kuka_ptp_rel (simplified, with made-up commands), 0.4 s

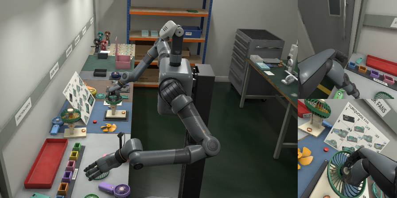R joints 41 101 -95 98 -34 -3 138, 464 -483 141, 0 1 -100, 100 -6 0, 31, tips 16 23 123, 26 70 124, 6 70 125, -13 42 57. L joints -42 30 31 122 -119 43 -145, 395 404 233, 45 -46 -76, -71 -70 1, 96, tips 17 13 122, 29 -106 123, 6 -107 125, -18 -107 121. Torso joints 779. Base. Camera 143 1462 1128, 2 -90 -44, -100 -5 4

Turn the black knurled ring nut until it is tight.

R: PTP_REL {A1 4.34, A2 -0.18, A3 -5.11, A4 0.75, A5 2.59, A6 -1.61, A7 -1.28}
R: GRIP(16.3)
R: SET_thumb({thumb_x 1.8, thumb_y 0.7, thumb_z 0.1})
R: SET_ring({ring_x -0.1, ring_y 1.0, ring_z -0.9})
L: PTP_REL {A1 0.06, A2 0.04, A3 -0.02, A4 -0.11, A5 0.04, A6 -0.01, A7 -0.03}
